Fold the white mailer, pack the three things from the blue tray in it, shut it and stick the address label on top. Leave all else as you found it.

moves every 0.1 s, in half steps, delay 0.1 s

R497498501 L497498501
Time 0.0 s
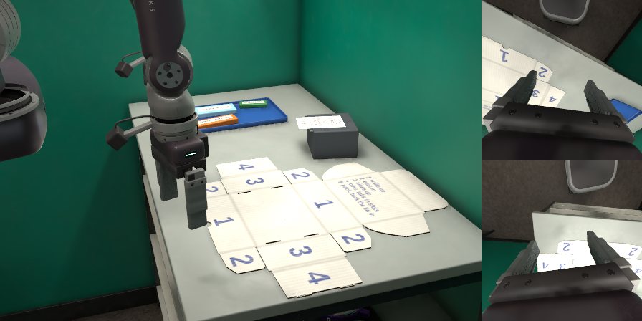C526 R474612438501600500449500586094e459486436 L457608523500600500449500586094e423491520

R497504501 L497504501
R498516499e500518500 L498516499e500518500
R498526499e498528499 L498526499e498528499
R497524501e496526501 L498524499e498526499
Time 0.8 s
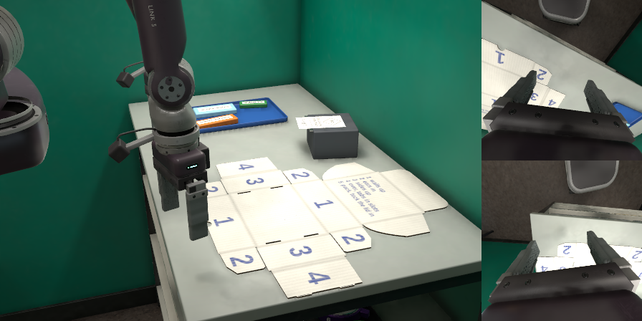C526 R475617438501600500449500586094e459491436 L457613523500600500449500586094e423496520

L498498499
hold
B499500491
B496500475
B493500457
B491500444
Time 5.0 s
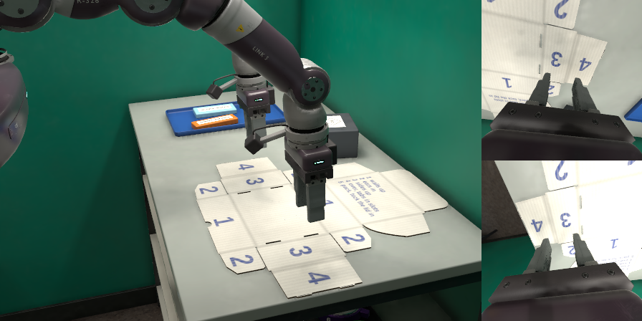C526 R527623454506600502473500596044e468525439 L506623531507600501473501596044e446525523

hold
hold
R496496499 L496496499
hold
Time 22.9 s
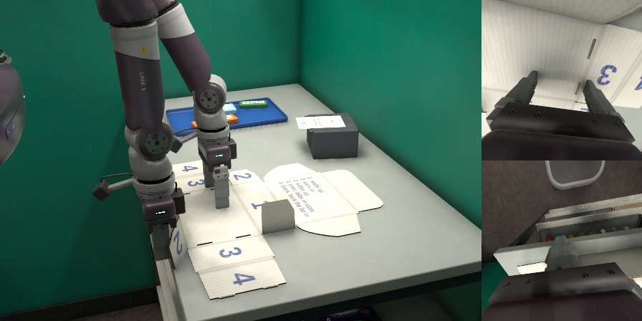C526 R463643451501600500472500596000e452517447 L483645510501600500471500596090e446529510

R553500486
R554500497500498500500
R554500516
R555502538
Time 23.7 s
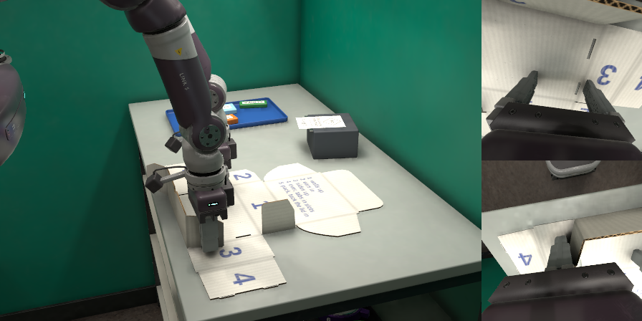C526 R482643458500600500471500596000e458522449 L483645510501600500471500596090e446529511

R464502568
R447502543
R451502521
R468500508
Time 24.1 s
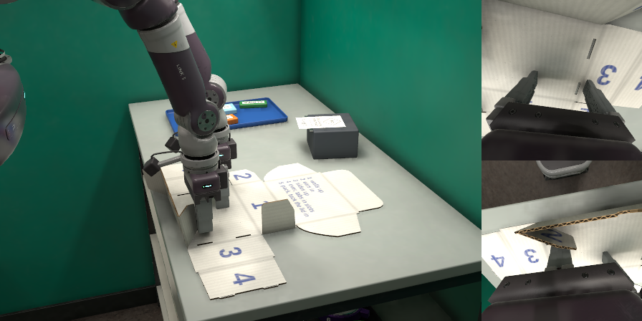C526 R477643475500600500471501596000e453523459 L483645510501600500471500596090e446529510

R485500501
hold
hold
hold
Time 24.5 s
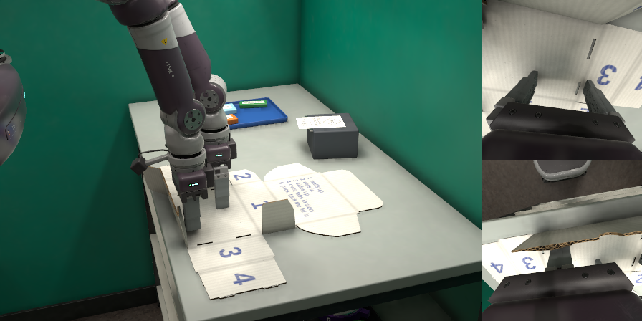C526 R473643476501600500471500596000e451522460 L483645510501600500471500596090e446529510

hold
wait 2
R502502501
R514500503
R530498506499500502540
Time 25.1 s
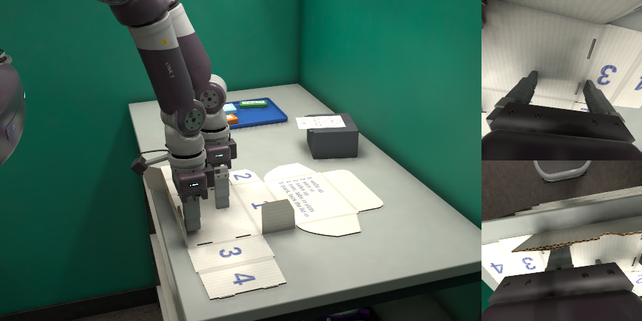C526 R473643476500600500471500596000e451522460 L483645510501600500471500596090e446529510

R547496512500500500540
R556498515500500500534
R557498517
R550498515
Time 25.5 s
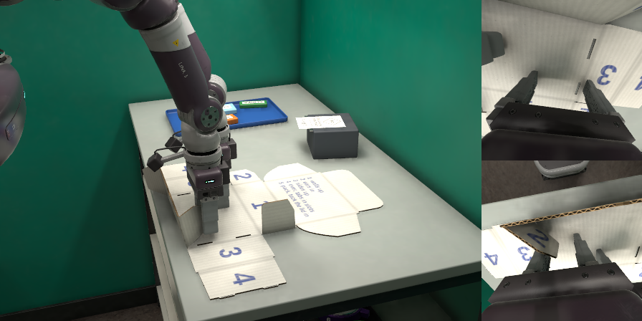C526 R482643478500600500471500596046e454525459 L483645510501600500471500596090e446529510

R531506508
R511514504
R502516501
R500516500
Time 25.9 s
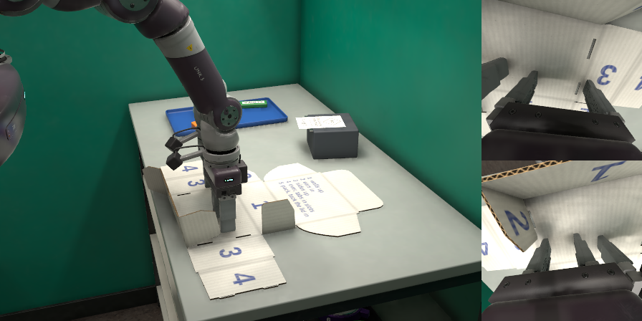C526 R488644480500600500471500596046e456529459 L483645510501600500471500596090e446529510

R500516500
R502516501 L496520501
R502518501 L496502501
R502520501 L493478502499500502460
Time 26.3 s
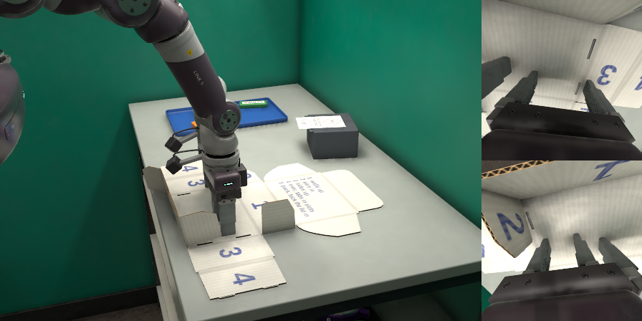C526 R488645480500600500471500596046e456530459 L483645510501600500471500596090e446530511

R502522501 L484440505500498500460
L470412507500500500460
L450412504499500502460
Re491526495 L436422502501500503460e480446502
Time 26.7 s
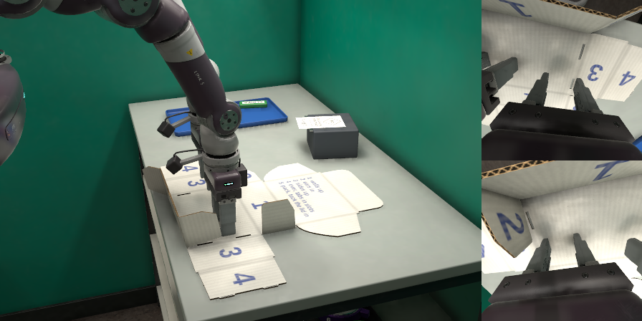C526 R488645480500600500471500596046e456530459 L479634510501600500471500596050e443518511

L420442498501500503460e457420496
L406460498
L398480497499500502476
L399496499
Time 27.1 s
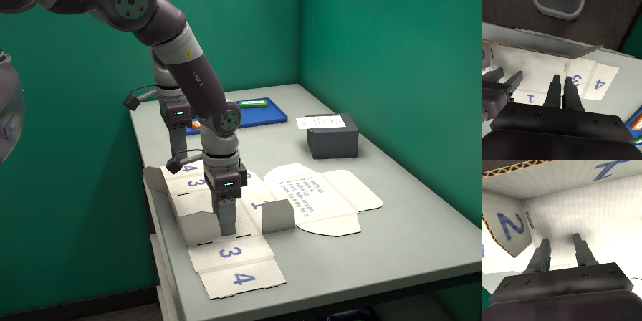C526 R488645480500600500471500596046e455532459 L462621510501600500471500596010e434501511

L407514500
L420534500
L451560502
L484576505
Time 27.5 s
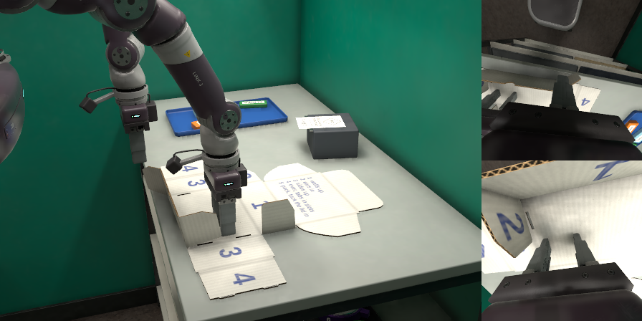C526 R488645480500600500471500596046e455532459 L441624510501600500471500596000e430499510

L503576510
L510564514
L514544515
L514524513
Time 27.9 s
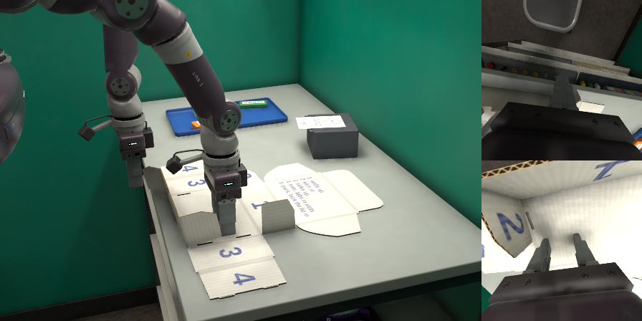C526 R488645480500600500471500596046e455531459 L440639512500600500471500596000e436513512

L511510510
L507504504
hold
hold
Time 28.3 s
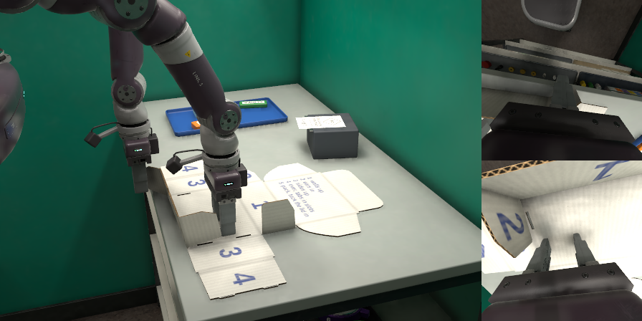C526 R488645480500600500471500596046e455531459 L442642514500600500471500596000e438516514

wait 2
L504502501
L506502502
L506502502
hold
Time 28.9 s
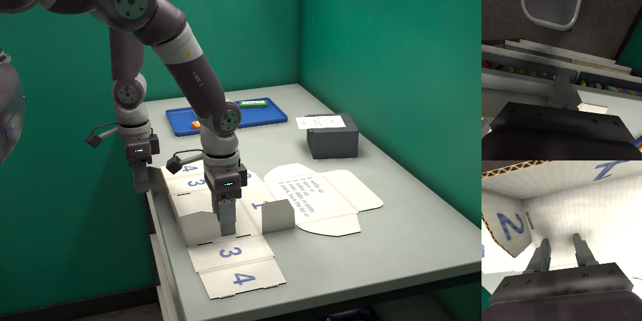C526 R488645480500600500471500596046e455531459 L442642514500600500471500596000e438516514

hold
L510500514
L518500527
L525502538
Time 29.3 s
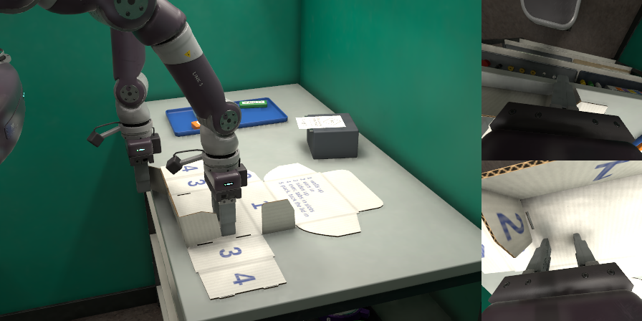C526 R488645480500600500471500596046e455531459 L443642514500600500471500596000e438517515

L530502542
L540500539
L545502528
L557502513
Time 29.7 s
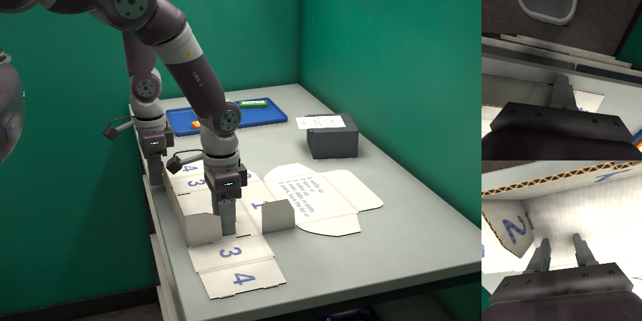C526 R488645480500600500471500596046e455531459 L450642523500600500471500596000e438517521

L565502497
L577500478
L581500460
L565502440
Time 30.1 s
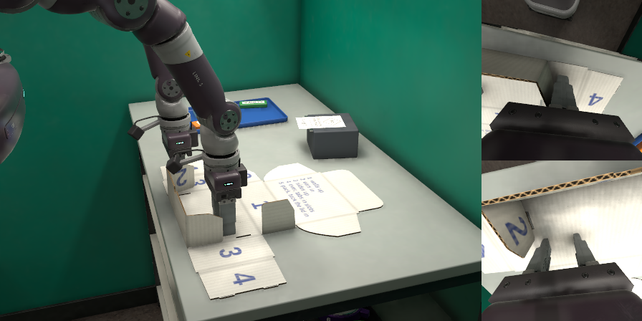C526 R488645480500600500471500596046e455531459 L462643522500600500471500596000e441520520

L540502425
L507502424
L482500435
L474502457
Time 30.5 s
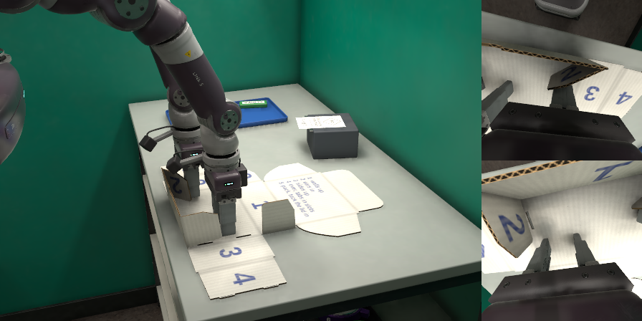C526 R488645480500600500471500596046e455531459 L470643507500600501471499596000e443522509

L479502476
hold
L498500499
hold
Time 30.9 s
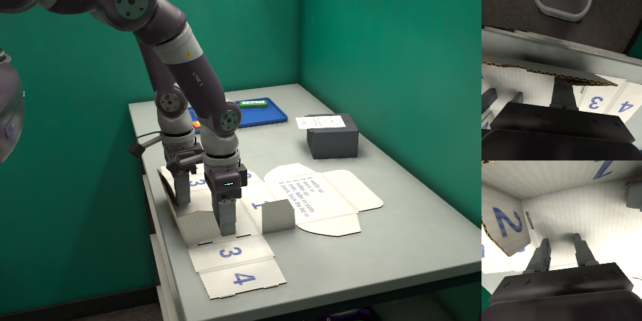C526 R488645480500600500471500596046e455531459 L466643501500600500471500596000e442521504

hold
hold
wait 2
L506502502
L518500508
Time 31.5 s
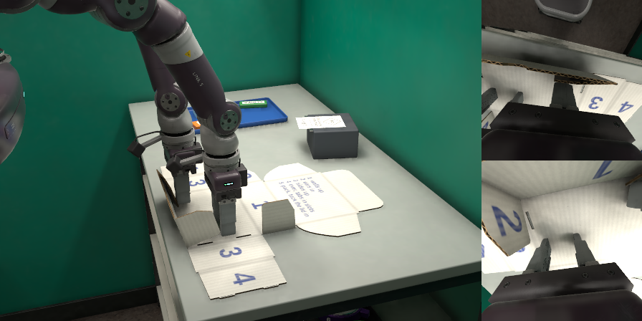C526 R488645480500600500471500596046e455531459 L466643501500600500471500596000e442521504

L537500517
L563498532
L579498548
L571496571
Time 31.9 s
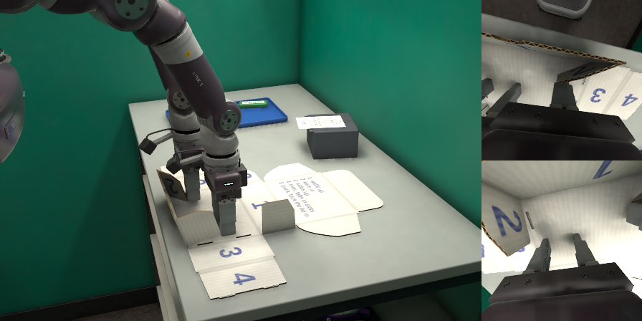C526 R488645480500600500471500596046e455531459 L473642505500600500471500596000e444523507

L554494590
L542494601
L537496601
L532500604
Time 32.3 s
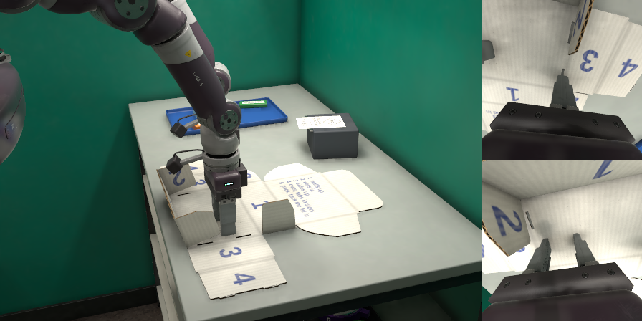C526 R488645480500600500471500596046e455531459 L485641522500600500471500596000e445528519

L525506599
L515518573
L506526538
L503524510
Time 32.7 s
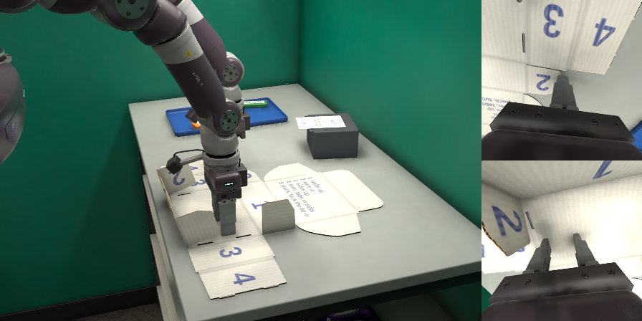C526 R488645480500600500471500596046e455531458 L490642541500600499471501596000e445535530

L504518493
L507512485
L508506484
L505506485
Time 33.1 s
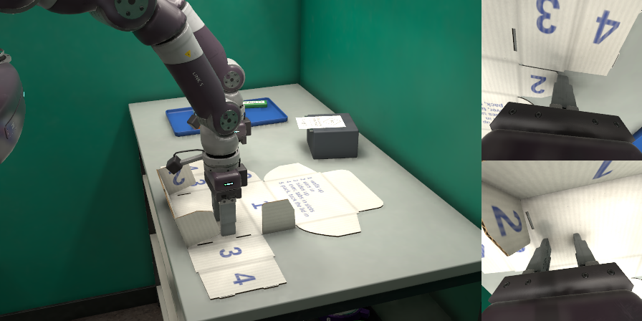C526 R488645480500600500471500596046e455531459 L491645542500600500471500596000e445539530

hold
hold
L506502489
L506498489
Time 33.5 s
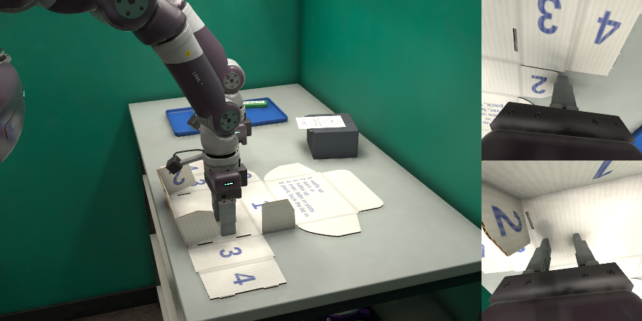C526 R488645480500600500471500596046e455531458 L491645542500600501471499596000e445539530

L506492489
L504486489
L503476484
L505464480
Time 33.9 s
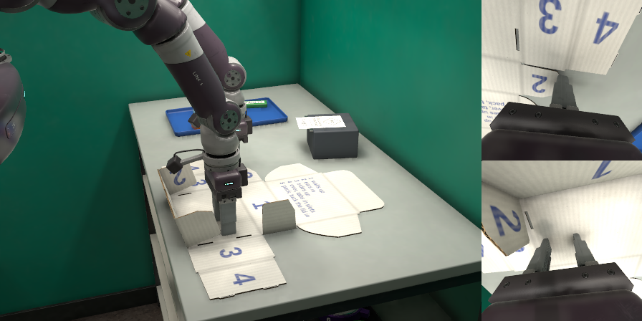C526 R488645480500600500471500596045e455531458 L492644541500600501471499596000e445537530

L508456471
L509458467
L502474488
L495496515
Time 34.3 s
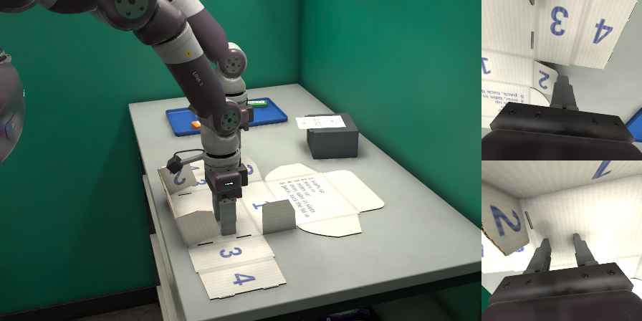C526 R488645480500600500471500596045e455531458 L493635538500600501471499596000e445529527

L491518533
L490536535
L493552521
L501554503
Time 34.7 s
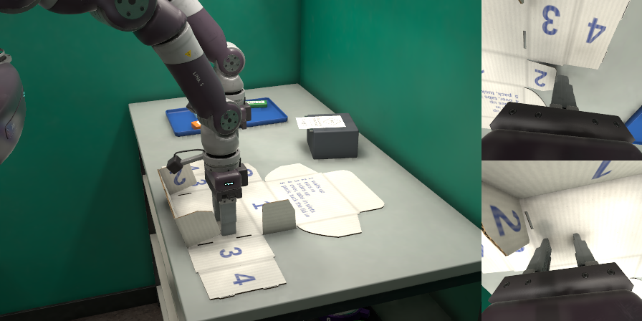C526 R488645480500600500471500596045e455531459 L491637543500600500471500596000e445531531

L507530485
L508498475
L510470472
L513454468
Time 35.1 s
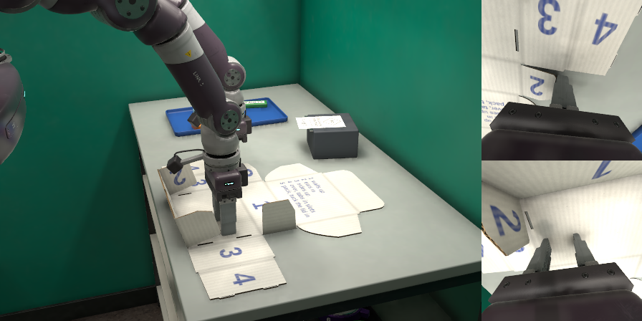C526 R488645480500600500471500596045e455531459 L491644542500600500471500596000e445537530

L515456456
L519466445
L522480436
L524492436
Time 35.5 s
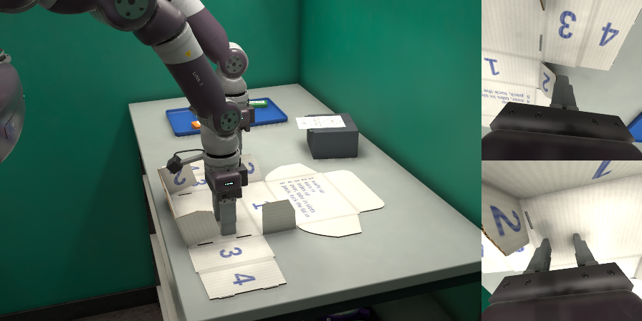C526 R488645480500600500471500596045e455532459 L494634533500600500471500596000e446529525

L521506439
L520522441
L517536451
L513540460
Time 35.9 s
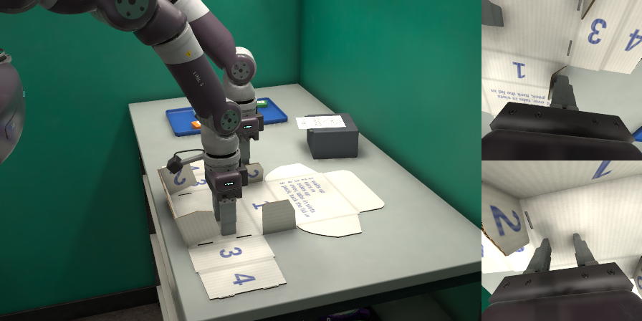C526 R488645480500600500471500596045e455531459 L498635520500600500471500596000e447532516

L510536472
L506530481
L505518491
hold
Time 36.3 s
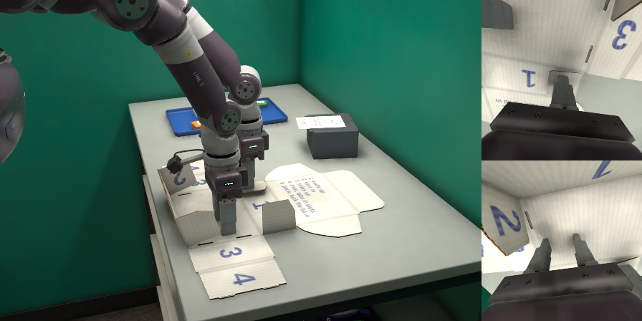C526 R488645480500600500471500596045e455531459 L500643513500600500471500596000e448540512

L503504499
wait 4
L501504498
L486502497
L467498497500500500536
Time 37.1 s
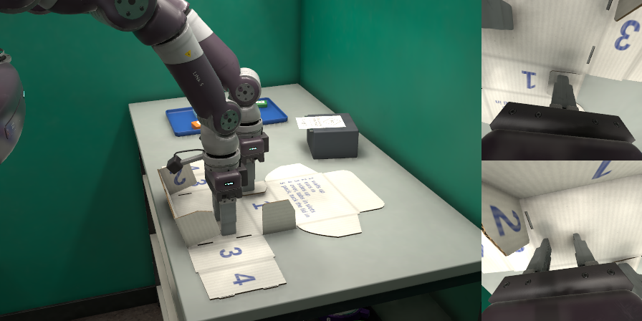C526 R488645480500600500471500596045e455531459 L500643513500600500471500596000e448541512

L443494506
R502500501 L502500501500500500500
hold
L518502498
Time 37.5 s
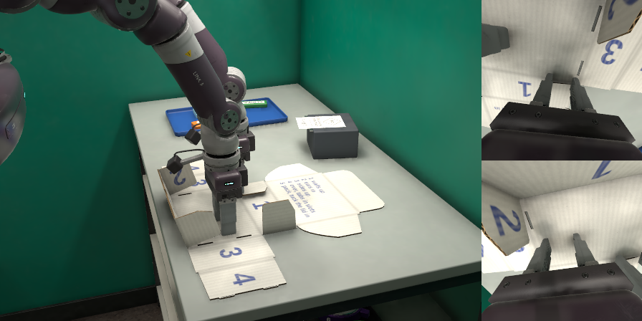C526 R488645480500600500471500596046e455531459 L495642513501600500471500596036e447535513

hold
hold
R496502499
R496506499500502500500
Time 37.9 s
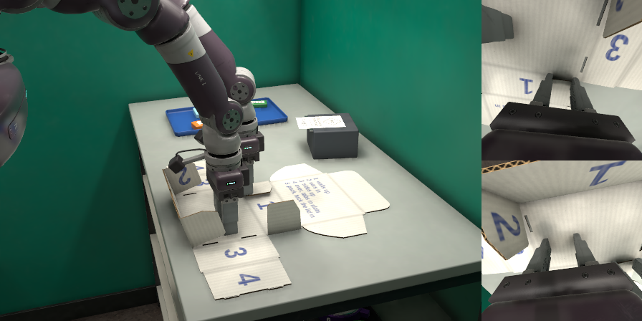C526 R489645480500600500471500596046e455531459 L498642513501600500471500596036e448536512

R496510499
R496516499500504500500
R496520499
hold
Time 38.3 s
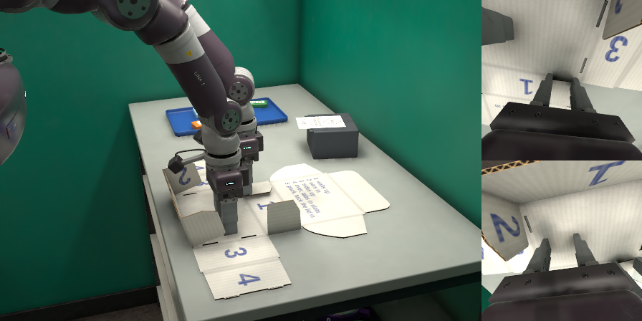C526 R489645480501600500472500596046e455531459 L497642513501600500471500596036e448536512

hold
L480498495499502502500
L465494499501504503500
L459488526502504501500
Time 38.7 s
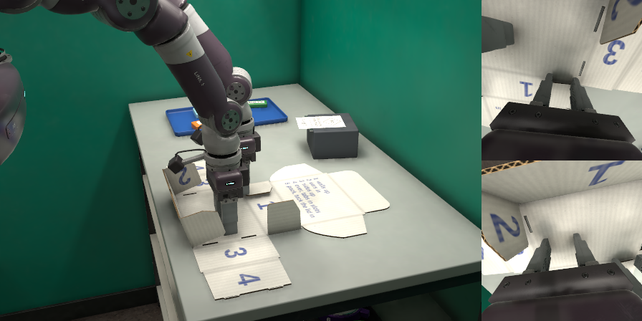C526 R489645480501600500472500596046e455531459 L494642512500600500472500596036e448536512

L473482554501504498500
L517484554502502494500
L561490538503500491497
L575496523504500489500
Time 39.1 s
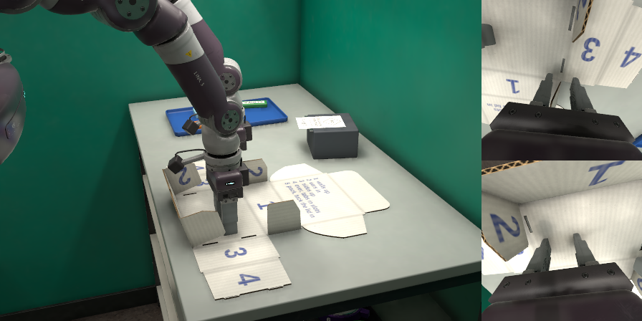C526 R489645480501600500472500596046e455532459 L494639521503600501474500596034e446530517

L566498518504500489497
L549498512503500491500
L533498509502500494497
L517498506
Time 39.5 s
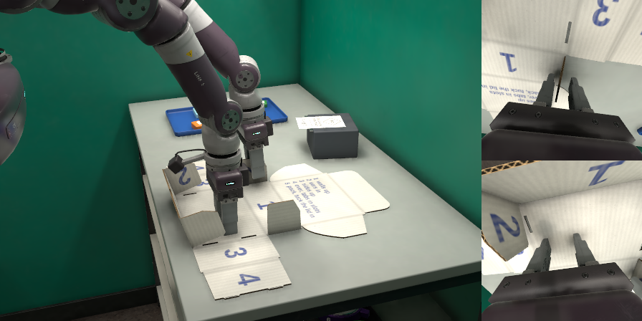C526 R489645480501600500472500596046e455531459 L505639525509600503474499596030e448537518

L506500502501500498497
hold
L500500500500500500497
hold
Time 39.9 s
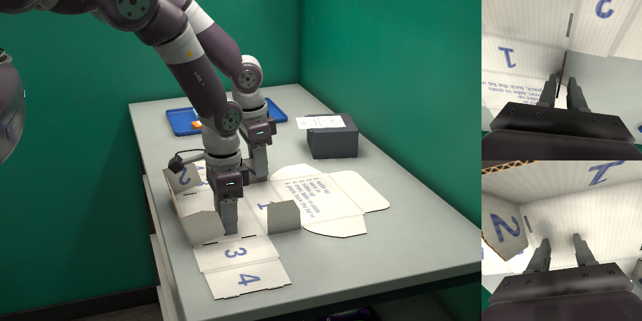C526 R489645480501600500472500596046e455531459 L507639525511599504474499596021e448538518

L500500500500500500497
hold
L500500500500500500497
hold
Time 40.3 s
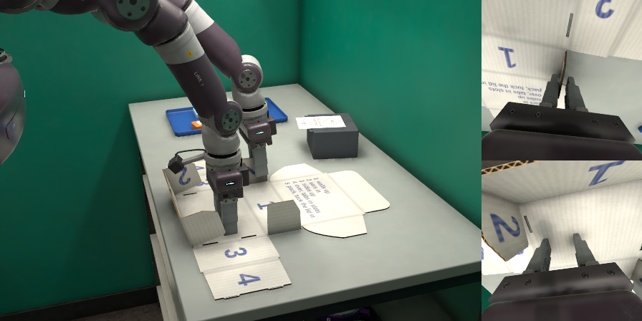C526 R489645480501600500472500596046e455531459 L507639525511599504474499596015e448538519

L500500500500500500497
hold
L500500500500500500497
hold
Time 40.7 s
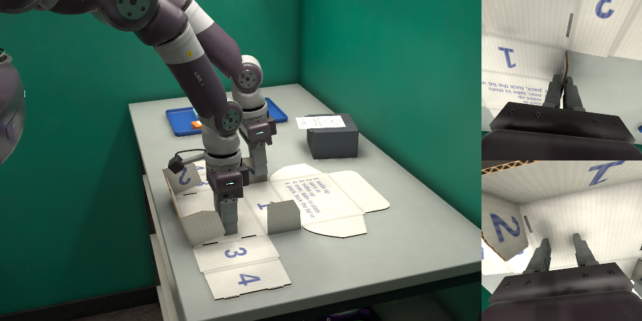C526 R489645480501600500472500596046e455531459 L507639525511599504474499596008e448538518

L500500500500500500497
hold
L500498500
L492494497
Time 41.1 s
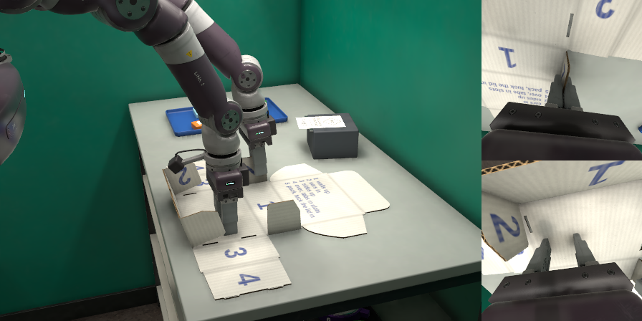C526 R489645480501600500472500596046e455531459 L507639525511599504473499596007e448538518

L482488496499500502500
L467480491498500506500
L451474488497500508500
L438478483499500510500
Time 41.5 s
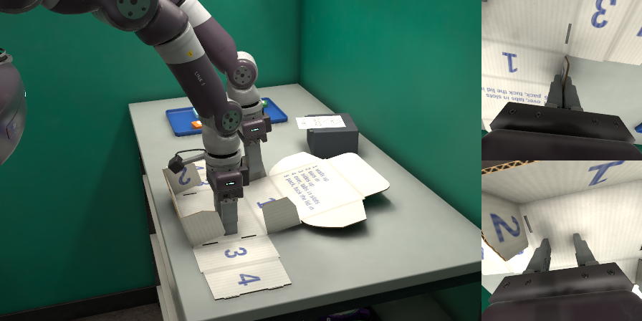C526 R489645480500600500472500596046e455531459 L504637524511599503473500596008e447534518

L432488481499500510500
R497520497 L431498481
L431510481
L436520483
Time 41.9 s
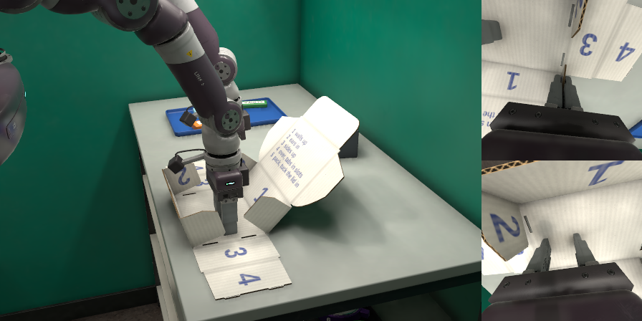C526 R489645480501600500472500596046e455531459 L491634521507600502472500596008e444523517

L446530484500502506500
L460536488497502508500
R497520497499504502500 L471540492497500509500
L484536497499500510500
